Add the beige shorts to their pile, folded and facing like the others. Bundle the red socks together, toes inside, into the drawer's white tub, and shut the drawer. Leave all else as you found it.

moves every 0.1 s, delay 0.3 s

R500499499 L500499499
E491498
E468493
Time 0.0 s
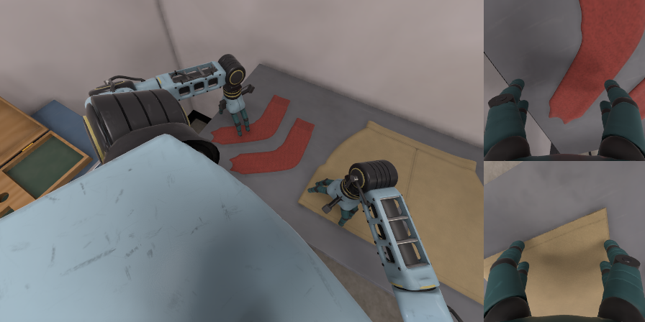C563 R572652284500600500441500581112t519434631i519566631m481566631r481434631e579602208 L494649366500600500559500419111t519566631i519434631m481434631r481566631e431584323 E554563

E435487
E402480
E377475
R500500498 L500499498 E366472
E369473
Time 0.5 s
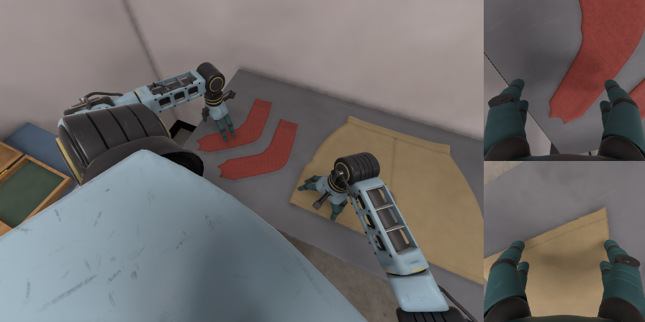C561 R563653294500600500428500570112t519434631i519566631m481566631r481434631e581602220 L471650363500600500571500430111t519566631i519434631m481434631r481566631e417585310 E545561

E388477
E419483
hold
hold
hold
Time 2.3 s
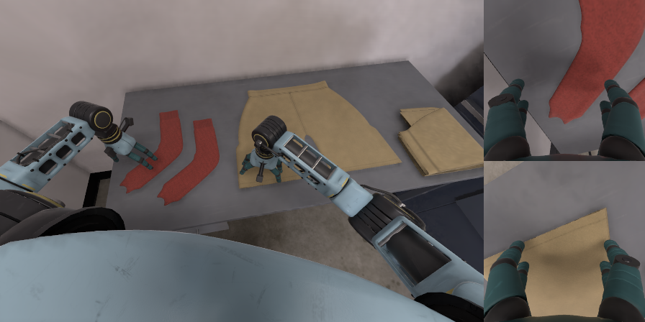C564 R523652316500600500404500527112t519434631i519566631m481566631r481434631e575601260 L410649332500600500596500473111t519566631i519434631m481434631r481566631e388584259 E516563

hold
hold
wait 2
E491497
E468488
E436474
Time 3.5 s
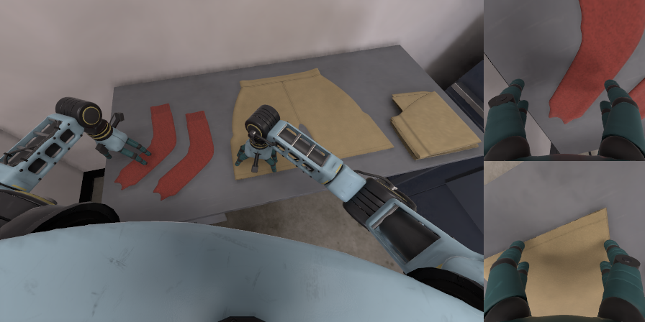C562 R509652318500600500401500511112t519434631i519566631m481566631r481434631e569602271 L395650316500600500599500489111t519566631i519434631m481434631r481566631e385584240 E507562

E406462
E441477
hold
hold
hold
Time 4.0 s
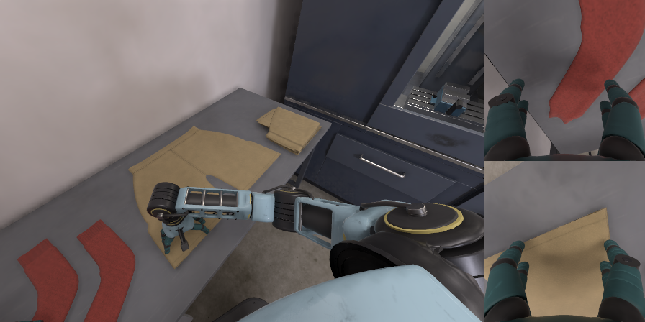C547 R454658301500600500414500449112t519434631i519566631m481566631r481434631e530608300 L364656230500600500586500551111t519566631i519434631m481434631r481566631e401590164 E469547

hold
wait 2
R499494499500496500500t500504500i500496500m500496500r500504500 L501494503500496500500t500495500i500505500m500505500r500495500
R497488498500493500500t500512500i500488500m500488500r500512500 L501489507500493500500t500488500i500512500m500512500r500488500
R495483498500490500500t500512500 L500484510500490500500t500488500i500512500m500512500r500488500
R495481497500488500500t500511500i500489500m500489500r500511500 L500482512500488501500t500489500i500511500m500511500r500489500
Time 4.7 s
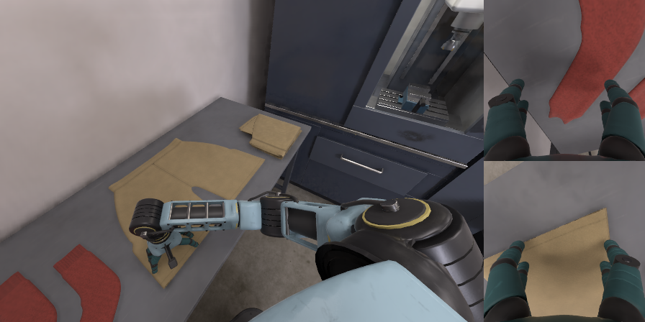C546 R449659297500600500418500443112t519434631i519566631m481566631r481434631e525609301 L364656221500600500582500557111t519566631i519434631m481434631r481566631e406591157 E466546

R494480497500487500500t500511499i500490499m500490499r500510499 L500480513500487500500t500489500i500511500m500511500r500489500
R494479497500486501500t500511500i500489500m500489500r500511500e490487509 L501479514500486500500t500489500i500511500m500511500r500489500
R494477497500485500500t500511500i500489500m500489500r500511500e489483512 L500478515500486500500t500489500i500511500m500511500r500489500
R493476497500485500500t500512500i500488500m500488500r500512500e488482511 L500477516500485500500t500489500i500511500m500511500r500489500
R493475497500484500500t500511500i500489500m500489500r500511500e487483508 L500476516500484500500t500489500i500511500m500511500r500489500
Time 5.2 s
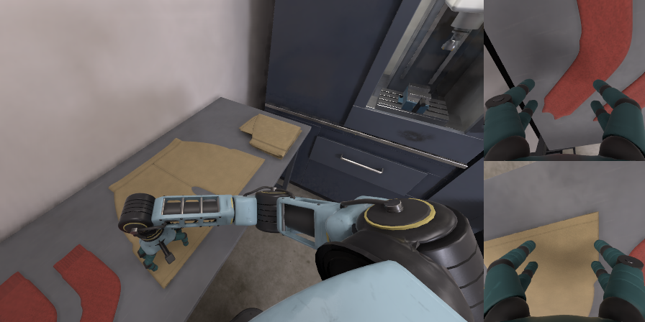C546 R446652296500600500429500430081t519453631i519549631m481549631r481451631e522606303 L364649226500600500572500570080t519547631i519451631m481451631r481549631e404592160 E466546

R492475496500484500500t500505500i500490500m500490500r500510500e487481508 L500475516500483500500t500495500i500510500m500510500r500490500
R492474496500483500500t500504500i500495500m500495500r500505500e487478510 L500475517500483501500t500496500i500505500m500505500r500495500
R492473496499483500500t500501500i500499500m500499500r500501500e486479509 L500475517500483501500t500499500i500501500m500501500r500499500e489496515
R492473497499483500500t500508498i500491498m500491498r500509498e487481506 L500474517501483500500t500492498i500509498m500509498r500491498e486490514
R492473496499483500500t500501500i500499500m500499500r500501500e487479506 L500474517501483500500t500499500i500501500m500501500r500499500e485486513
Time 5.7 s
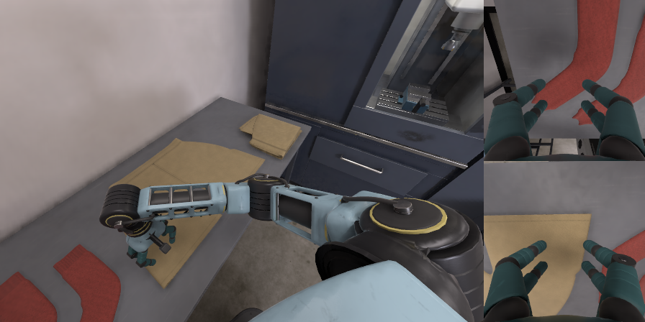C546 R442641295500600501447501415051t519467631i519534631m481534631r481466631e517599307 L363639233500600500552500585051t519533631i519466632m481466632r481534632e400592166 E466546

R492473496500483500500t500506499i500490498m500490498r500510498e487475507 L501474517501483500500i500501500m500501500r500499500e486487514
R492474496500483500500t500497501i500502501m500502501r500498501e487472508 L501475517500483500500e489491517
R493475496500484500500e488472507 L500476516500484500500t500501500e490493518
R493475497500484500500i500504501m500504501r500496501e489475504 L500476516500484500500e491493518
R493476497500485500500i500502500m500502500r500498500e489476503 L500477515501485500500e492494518
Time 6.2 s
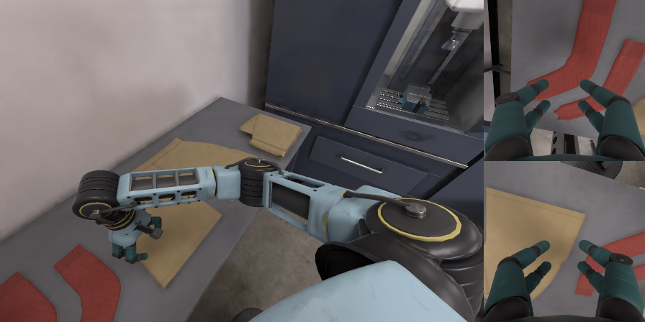C546 R438629293500600500472500404039t519472630i519527630m481527630r481473630e512589311 L363628241500600500528500596045t519531631i519470631m481470631r481530631e395588172 E466546

R493477497500485500500e490476502 L501478515501486500500e492493517
R494478497500486500500e491479501 L501480513501487500500e493493516
R495479497499487500500e492483499 L501481513500487500500e494494515
R496481497499488500500e493485499 L501482512500488500500e494493515
R496484497500490500500e493485499 L500484511500489500500e494491513
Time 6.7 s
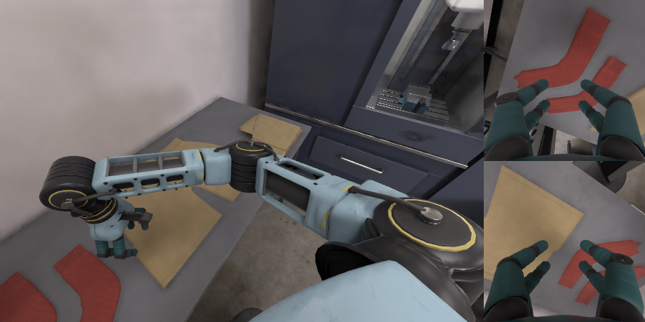C546 R434619292500600501496501400046t519469631i519531631m481531631r481469631e507577313 L362618248500600500505500600045t519531631i519469631m481469631r481531631e391585179 E466546

R498489498500493501500 L501489506
L501494502
hold
R502499500500500500500
hold
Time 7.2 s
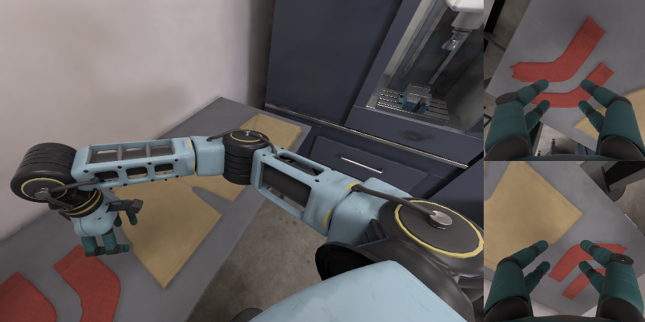C546 R432612291500600500511500401046t519469631i519531631m481531631r481469631e504570313 L362611253500600500489500599045t519531631i519469631m481469631r481531631e388581185 E466546

hold
hold
hold
L503499499
R503499499
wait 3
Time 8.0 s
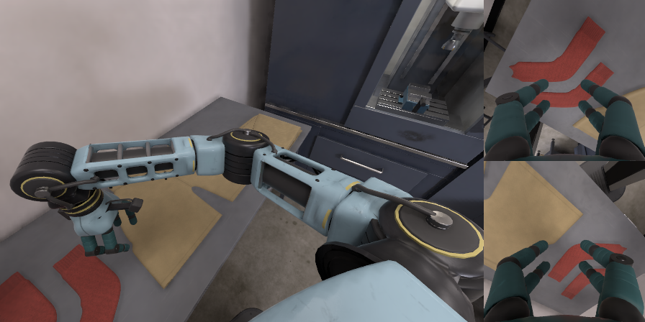C546 R432611291500600500511500401046t519469631i519531631m481531631r481469631e504570313 L362611252500600500489500599045t519531631i519469631m481469631r481531631e388581185 E466546

hold
B504497494
B512491482
R502500503 B520484470
B528478458
B534473448
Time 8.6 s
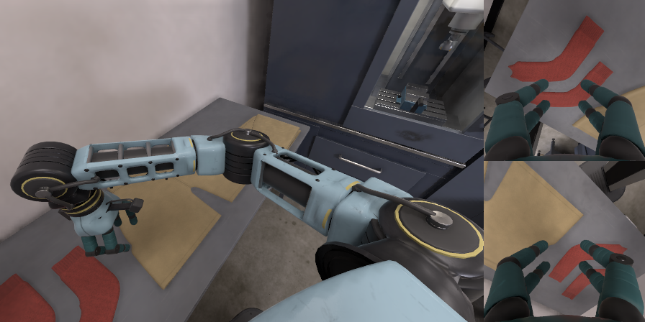C546 R432611291500600500511500401046t519469631i519531631m481531631r481469631e504570314 L362611253500600500489500599045t519531631i519469631m481469631r481531631e388581185 E466546

B540468439
B544464432
B547460426
B549459423
B549458423
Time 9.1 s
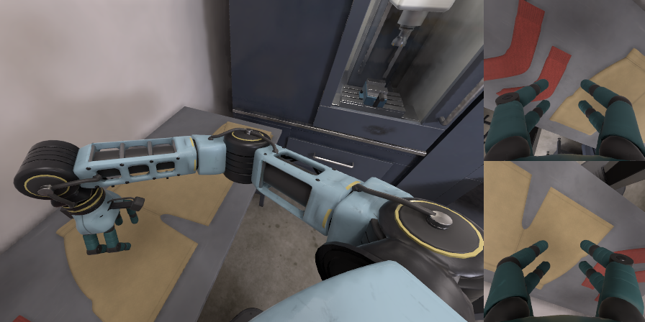C546 R432611292500600500511500401046t519469631i519531631m481531631r481469631e503570311 L363612253500600500489500599045t519531631i519469631m481469631r481531631e389581180 E466546

B548459424
L502498498 B546461428
B543465434
B538469441
B532474450
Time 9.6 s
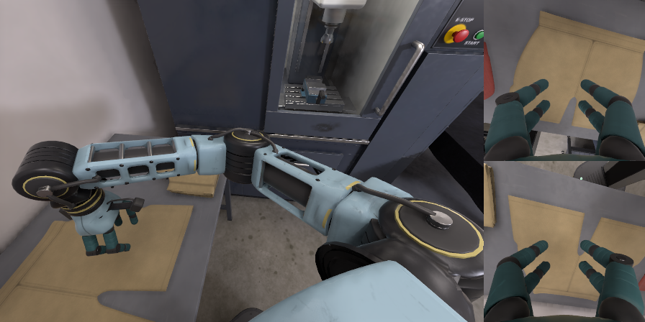C546 R433611290500600500511500401046t519469631i519531631m481531631r481469631e505570312 L363611252500600500489500599045t519531631i519469631m481469631r481531631e388581184 E466546

B525480461
B518486473
B510493485
hold
hold
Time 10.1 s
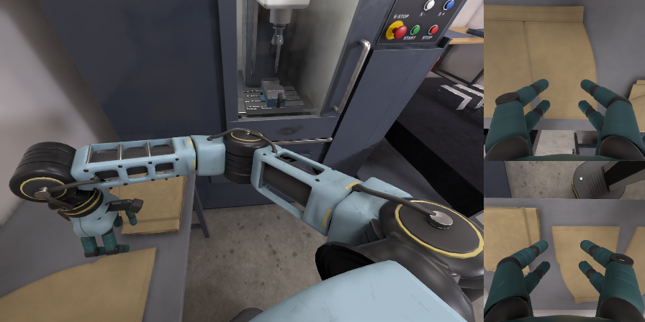C546 R432611290500600499511499401046t519469631i519531631m481531631r481469631e503570310 L362611251500600499489501599045t519531631i519469631m481469631r481531631e388581180 E466546

hold
hold
hold
R502500502
hold
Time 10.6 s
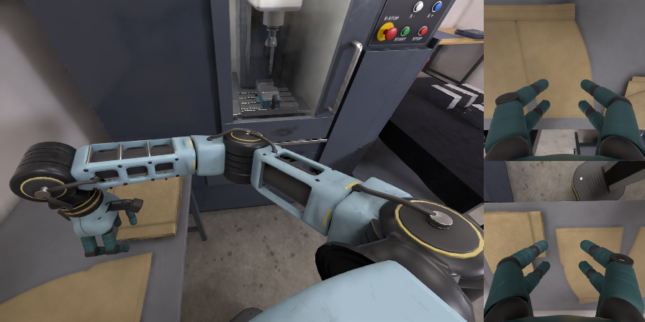C546 R432611291500600500511500401046t519469631i519531631m481531631r481469631e505570314 L362611253500600500489500599045t519531631i519469631m481469631r481531631e388581185 E466546

hold
hold
hold
hold
B501501500
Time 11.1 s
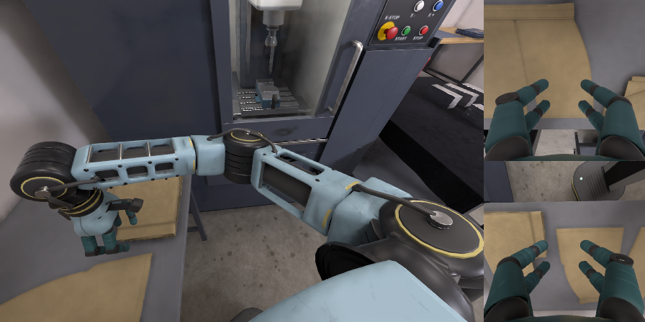C546 R432611291500600500511500401046t519469631i519531631m481531631r481469631e504570313 L362611252500600500489500599045t519531631i519469631m481469631r481531631e388581185 E466546

B505508501
B511520502
B516529503
B516530503
B511521503
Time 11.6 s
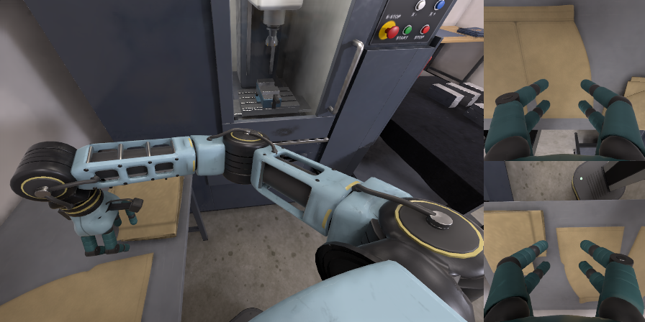C546 R431611291499600500511500401046t519469631i519531631m481531631r481469631e503570313 L361610252499600500489500599045t519531631i519469631m481469631r481531631e387581185 E466546

hold
hold
hold
hold
hold
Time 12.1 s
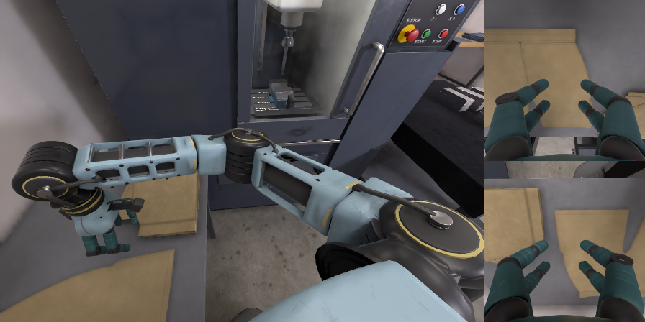C546 R434612291501600500511500401046t519469631i519531631m481531631r481469631e508570314 L364612253501600500489500599045t519531631i519469631m481469631r481531631e391581185 E466546

hold
hold
hold
hold
hold
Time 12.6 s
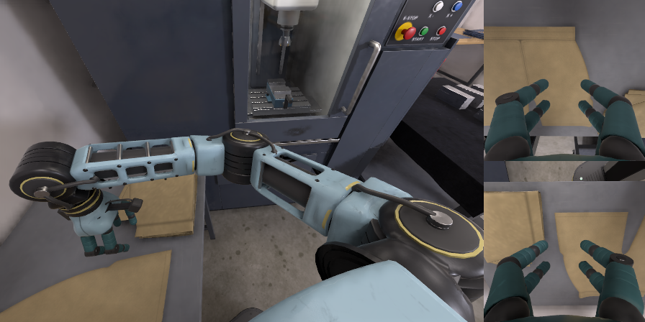C546 R432611291500600500511500401046t519469631i519531631m481531631r481469631e505570313 L362612253500600500489500599045t519531631i519469631m481469631r481531631e389581185 E466546

hold
hold
R501501500 L501501499
R502505500e500506500 L502505500e500507502
R503513500e499514500 L503512500e500514502
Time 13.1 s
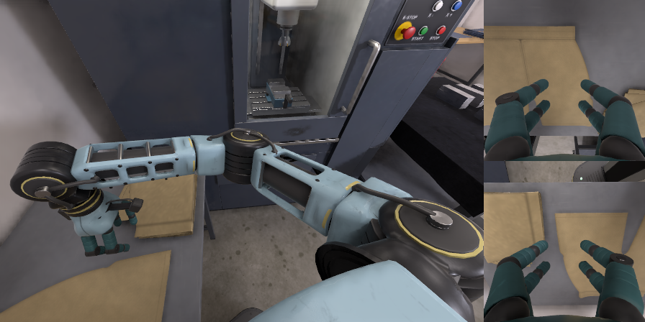C546 R432611291500600500511500401046t519469631i519531631m481531631r481469631e504570313 L362611252500600500489500599045t519531631i519469631m481469631r481531631e388581185 E466546

R502522500e499522499 L502521500e500522502
R501528500e500526499 L501528499e501526500
R501529499e500527499 L501529499e501526500
R501525499e500524499 L502525499e500525501
R502524500e500524500 L502524500e500524501
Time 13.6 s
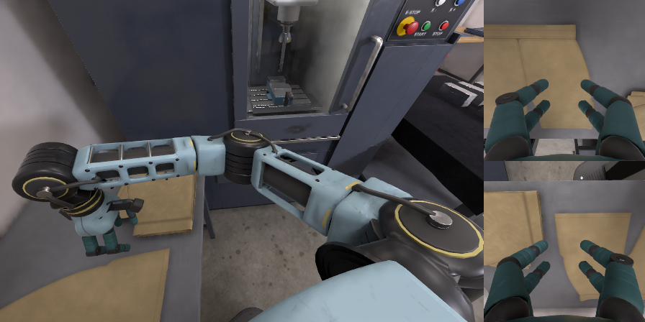C546 R432612291500600500511500401046t519469631i519531631m481531631r481469631e504569313 L362612253500600500489500599045t519531631i519469631m481469631r481531631e388580185 E466546

R502522500e499523500 L502522500e500524502
R502523500e499524499 L501522500e500524502
R501522500e499523499 L501521499e500523502
R501522500e499523499 L501522499e500523501
R502522499e499523500 L502522499e500523501
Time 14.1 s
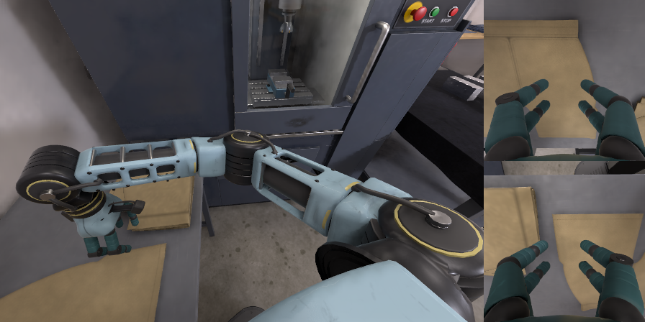C546 R432613291500600500511500401046t519469631i519531631m481531631r481469631e505570313 L362613253500600500489500599045t519531631i519469631m481469631r481531631e388581184 E466546

R502522499e499523500 L502522500e500524502
R502519500e499522500 L502519500e499523502
R501513500e498517500 L501513500e499519503
L501505499
hold
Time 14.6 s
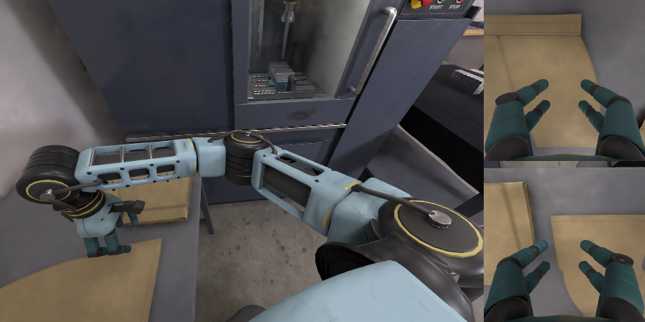C546 R432613291500600500511500401046t519469631i519531631m481531631r481469631e505570313 L362613253500600500489500599045t519531631i519469631m481469631r481531631e388580184 E466546

hold
hold
hold
E502500
E516500
E541502
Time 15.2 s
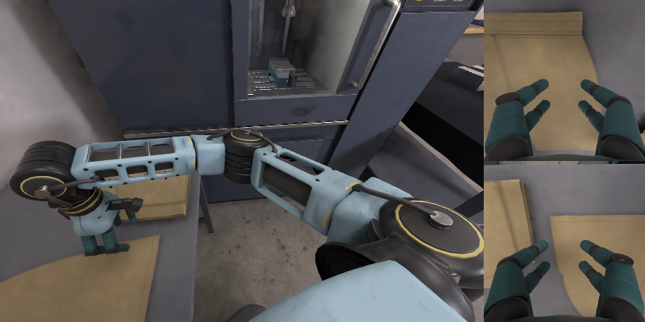C546 R432611291500600500511500401046t519469631i519531631m481531631r481469631e504570313 L362611252500600500489500599045t519531631i519469631m481469631r481531631e388581185 E466546

E574503
E606504
E631505
E646506
E651506
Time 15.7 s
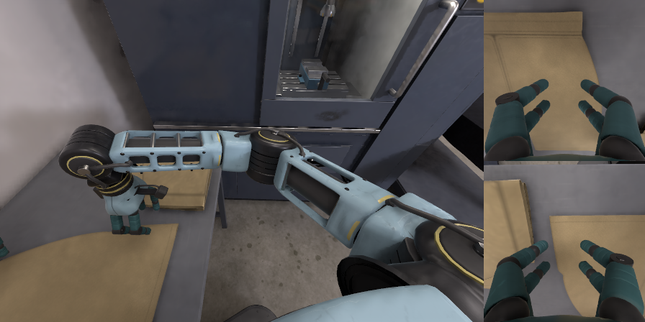C546 R446611303500600500492500400046t519469631i519531631m481531631r481469631e521569311 L370611279500600500509500600045t519531631i519469631m481469631r481531631e382581208 E477546

E644506
E626505
E597504
E562503
hold
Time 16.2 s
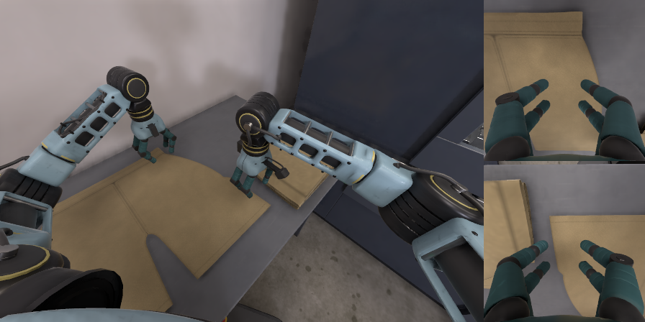C548 R516610320500600500425500434046t519469631i519531631m481531631r481469631e576569273 L445610356500600500576500565045t519531631i519469631m481469631r481531631e404580296 E521548

hold
hold
hold
hold
hold
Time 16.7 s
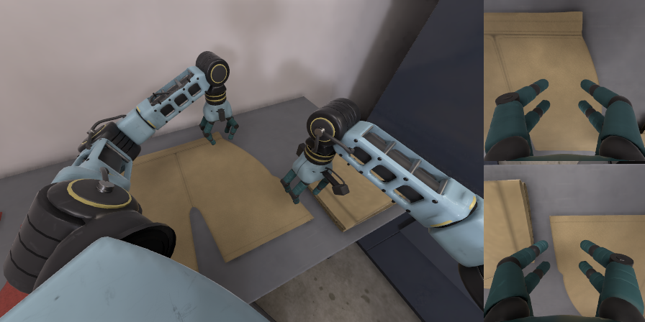C549 R542610313500600500409500458046t519469631i519531631m481531631r481469631e586568251 L484610367500600500591500542045t519531631i519469631m481469631r481531631e427580321 E537549

R501505498500499500500 L497505507
R502511498500498500500 L494511517
R503516498500498500500 L491516526
R504519498500497500500 L489518530
R504520497500497500500 L487520533
R504522497501497500500 L486521535
R503522497501497500500 L486521535
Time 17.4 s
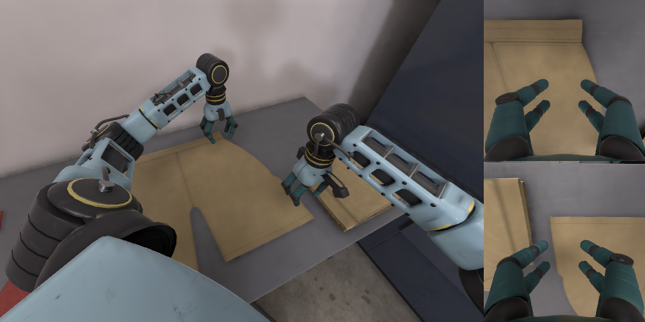C549 R543613313500600500410500456046t519469631i519531631m481531631r481469631e587570251 L482613372500600499591500542045t519531631i519469631m481469631r481531631e429580322 E537549

R504521497500497500500 L488521533
R503519497500497500500 L489519530
R503516498500497500500 L490515526502499500500
R502509498 L493509517
R501504498
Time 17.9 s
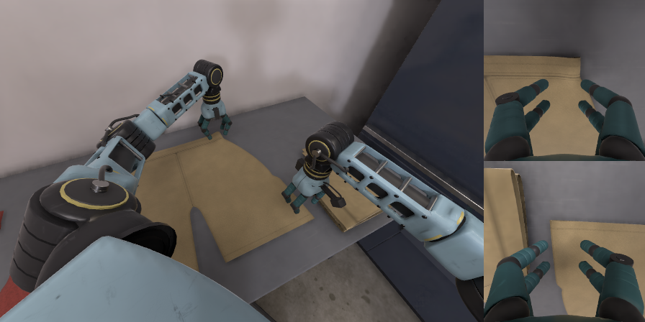C549 R544623312500600500412500452046t519469631i519531631m481531631r481469631e588574249 L476623388500600499591500542045t519531631i519469631m481469631r481531631e436581324 E537549

L499500501
hold
hold
R501502498 L502501497
R501505498 L504504495
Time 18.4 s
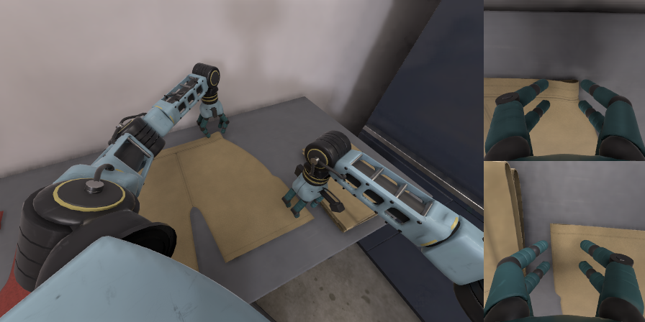C549 R545627312500600500414500450046t519469631i519531631m481531631r481469631e588576248 L473627395500600500591500542045t519531631i519469631m481469631r481531631e440580326 E537549

R501508498 L505507494
R501509498 L505509493
R501510498 L504510494
R501511498 L503511496
R501511498 L501511497
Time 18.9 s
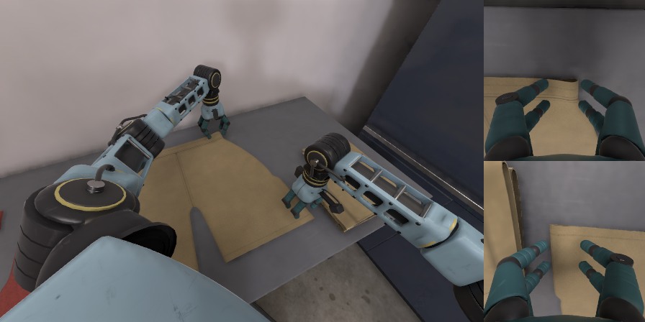C549 R545629311500600500414500450046t519469631i519531631m481531631r481469631e588576248 L474629394500600500591500542045t519531631i519469631m481469631r481531631e440581325 E537549

R500510499 L500509498
R500506499 L500505498
hold
hold
Li500499500
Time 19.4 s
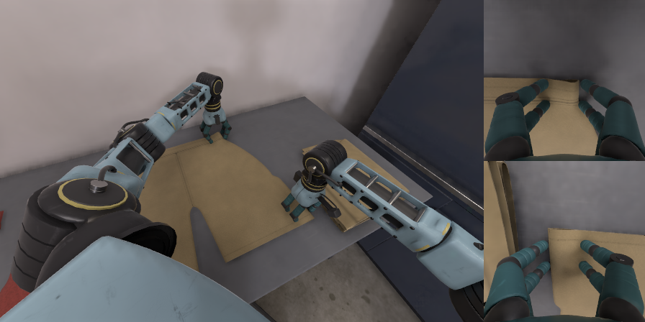C549 R545634311500600500414500450046t519469631i519531631m481531631r481469631e588578247 L475633393500600500591500542045t519531631i519469631m481469631r481531631e440583325 E537549

L501502499500500500500m500498500
hold
Rt500505500i500496500m500496500r500505500 Lt500495500i500504500m500504500r500495500
R500502499 L499502498
R499502498t500505500i500495500m500495500r500505500 L498502498t500495500i500505500r500495500
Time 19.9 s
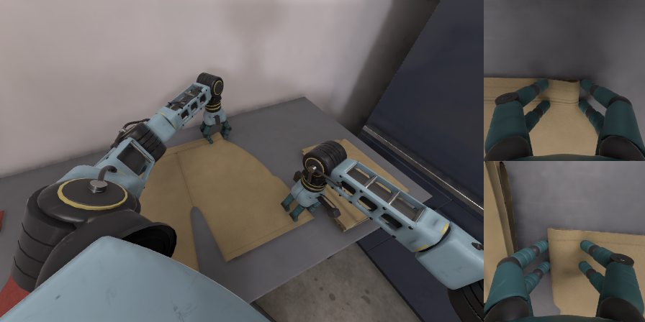C549 R545634312499600500414499450046t519469631i519531631m481531631r481469631e587578248 L476634393500600500591500542045t519531631i519469631m481469631r481531631e441583325 E537549

R499502498t500506500r500505500 L498502498t500495500i500505500m500504501r500495500
R499502498t500506500i500496500m500496500r500505500 L499502498t500495500m500504501r500495500
R499502498t500506500i500496500m500496500r500505500 L499502498t500495500i500504501m500504501r500495500
R498502498t500506500i500501500m500501500r500505500 L498502498t500495500i500504500m500505500r500494500
R498502498t500506500r500505500 Lt500495500i500505500m500505500r500494500
